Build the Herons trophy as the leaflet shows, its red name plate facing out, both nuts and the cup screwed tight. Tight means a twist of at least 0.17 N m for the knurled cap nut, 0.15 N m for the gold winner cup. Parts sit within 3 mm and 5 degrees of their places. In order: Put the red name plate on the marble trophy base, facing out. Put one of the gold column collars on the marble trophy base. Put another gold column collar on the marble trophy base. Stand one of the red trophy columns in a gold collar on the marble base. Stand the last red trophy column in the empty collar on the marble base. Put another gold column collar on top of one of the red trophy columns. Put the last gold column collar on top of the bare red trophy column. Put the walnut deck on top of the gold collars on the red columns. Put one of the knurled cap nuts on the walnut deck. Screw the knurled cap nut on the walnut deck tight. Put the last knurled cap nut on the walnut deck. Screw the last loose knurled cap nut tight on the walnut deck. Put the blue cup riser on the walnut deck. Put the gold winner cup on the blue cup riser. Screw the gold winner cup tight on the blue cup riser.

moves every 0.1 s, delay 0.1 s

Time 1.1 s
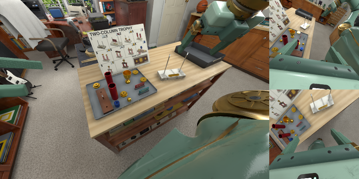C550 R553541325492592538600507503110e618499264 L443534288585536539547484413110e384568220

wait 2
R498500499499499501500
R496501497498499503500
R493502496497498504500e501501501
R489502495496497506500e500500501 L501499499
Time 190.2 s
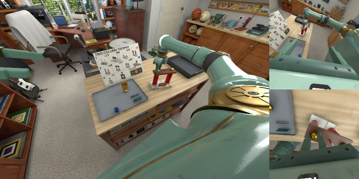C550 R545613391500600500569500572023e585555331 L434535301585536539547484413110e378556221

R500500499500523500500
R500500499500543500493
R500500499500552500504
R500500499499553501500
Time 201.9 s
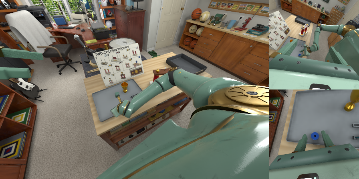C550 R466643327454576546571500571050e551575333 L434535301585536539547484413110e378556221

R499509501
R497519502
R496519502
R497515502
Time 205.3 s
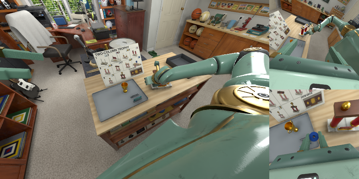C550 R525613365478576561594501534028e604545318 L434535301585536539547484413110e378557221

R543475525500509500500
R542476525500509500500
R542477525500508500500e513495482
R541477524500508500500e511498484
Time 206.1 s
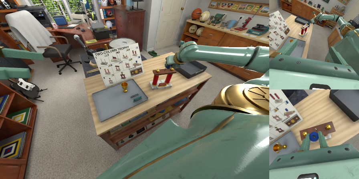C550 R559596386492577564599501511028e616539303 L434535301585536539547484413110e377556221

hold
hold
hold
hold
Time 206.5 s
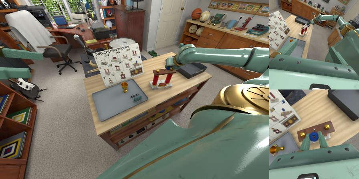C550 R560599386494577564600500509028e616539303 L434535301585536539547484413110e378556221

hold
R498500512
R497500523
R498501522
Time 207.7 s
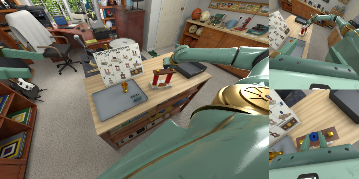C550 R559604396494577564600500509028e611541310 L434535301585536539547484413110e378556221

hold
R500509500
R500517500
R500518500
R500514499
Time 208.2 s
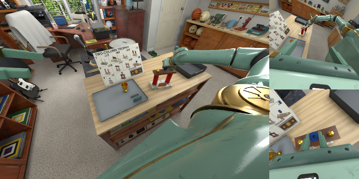C550 R559607396494577564600500509028e610541311 L434535301585536539547484413110e378556221

R500507499
R500502499
hold
hold
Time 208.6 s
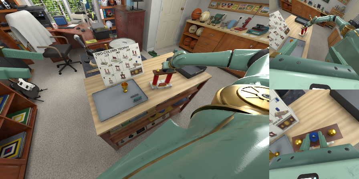C549 R559611396494576564600500509028e610542312 L434535301585536539547484413110e378556221

R500502499500501500515
hold
hold
hold
hold
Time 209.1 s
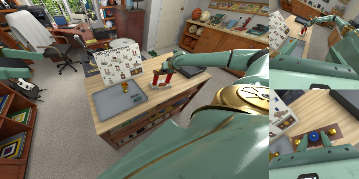C550 R559612396495576564600500508043e610542312 L434535301585536539547484413110e378556221

hold
R501488493499500500500
R499477484497500500505
R488479477493500500500
R474489474490500500504
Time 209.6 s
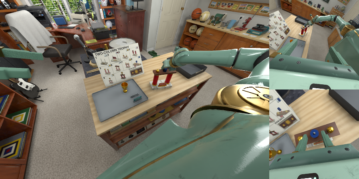C550 R558606391495578562600500508048e612540310 L434535301585536539547484413110e378556221

R462502476489500499500
R455511478489500499504
R453514479489500499500
R452515479489500499504e469506530
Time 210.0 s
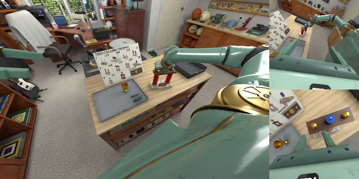C550 R542607381496587549600501508056e607542316 L434535301585536539547484413110e378556221

R452515482489500499500e464506530
R451514486489500499504
R451515489489500500500
R450514494489500500504
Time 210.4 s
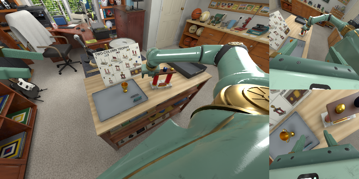C550 R520614374497594533600500508064e591545329 L434535301585536539547484413110e378556221

R450513498489500500500
R450512501490500500504
R451512503490500499500
R451513503490500499504
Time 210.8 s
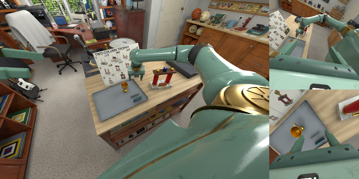C550 R499620373499598517600500507072e569549338 L434535301585536539547484413110e378556221

R451513504490500500500
R456513504491500500500
R473516502494500500500
R490518500497500501500
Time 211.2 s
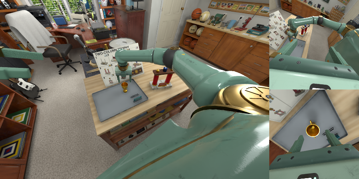C550 R478626375500600502600500507076e543554340 L434535301585536539547484413110e378556221

R500512500499500501500
hold
hold
R501500500
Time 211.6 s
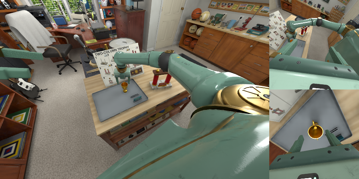C550 R477630375500600500600500507076e538558339 L434535301585536539547484413110e378556221

hold
hold
R502511501500499500500
R504521502
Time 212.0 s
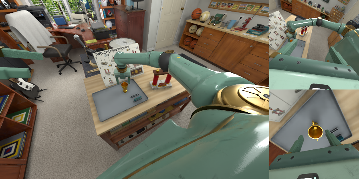C550 R478631375499600500600501507076e539558339 L434535301585536539547484413110e378556221

R503522502500499500500
R502517501e495506497
R501509500
hold
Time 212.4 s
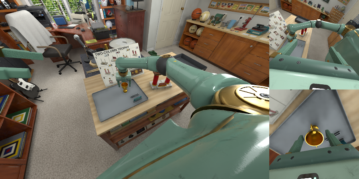C550 R479640375500600500600500509076e537562337 L434535301585536539547484413110e378556221

hold
R500499500500500500460
R500499500500500500460
R500499499500500500460
R500500499501500500460
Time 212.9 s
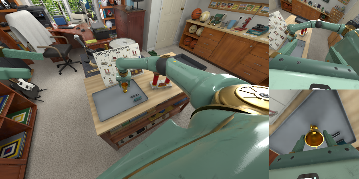C550 R479641376500600500600500509053e536562337 L434535301585536539547484413110e378556221

R501500500501500500490
R501500500500500500490
R500500500500500500490
hold
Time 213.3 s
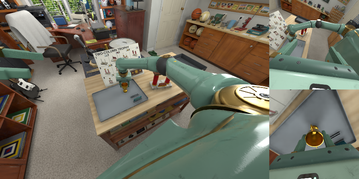C550 R479641376500600500600500509052e537562338 L434535301585536539547484413110e378556221

hold
hold
hold
R505486500500503500500
R512473502500507500500
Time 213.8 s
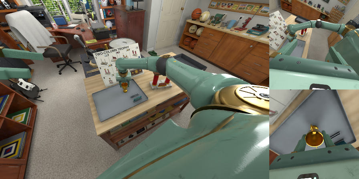C550 R479640375500600500600500508052e536562337 L434535301585536539547484413110e378556221

R526466504499511501500
R539466505499514501500
R545465506499516500500
R546466506499517499500
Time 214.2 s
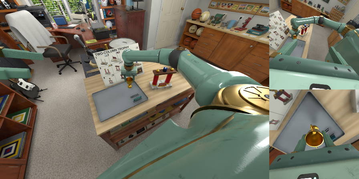C550 R492626378499600501599501490052e550555340 L434535301585536539547484413110e378556221

R545466506499517500500e539477498
R545465507499517500500
R545466506499517500500
R546465506499517500500
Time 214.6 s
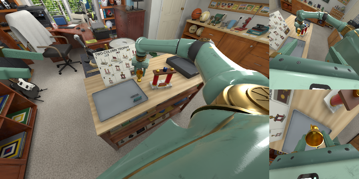C550 R511611381499600501594501465052e568546339 L434535301585536539547484413110e378556221

R545466506499516500500
R544466507499516499500
R545466507499517499500
R545466507500517500500
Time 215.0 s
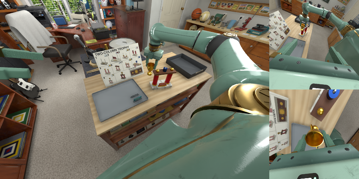C550 R531596384500600500582500443052e582540334 L434535301585536539547484413110e378556221

R545466506500517500500
R542470505499516500500
R527489504499512500500
R512508502500508499500
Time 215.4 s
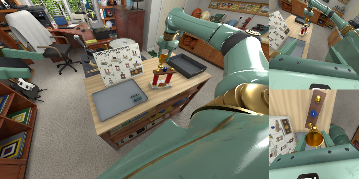C550 R549584387499600500565501424052e592536329 L434535301585536539547484413110e377556221

R503510500
R501503500
hold
hold
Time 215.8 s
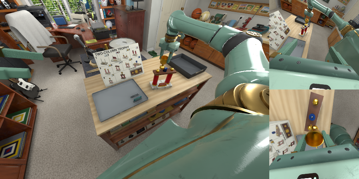C550 R551587387500600500562500421052e593537328 L434535301585536539547484413110e378556221

hold
hold
R512500508500502500500
R523500516
R524501517500502500500
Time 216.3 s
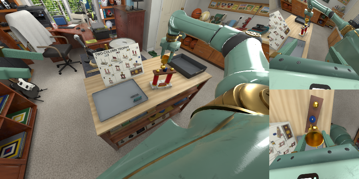C550 R554587390500600500561500420052e593537328 L434535301585536539547484413110e378556221

R518502514
R509505507501501500500
R503508502
R501509500
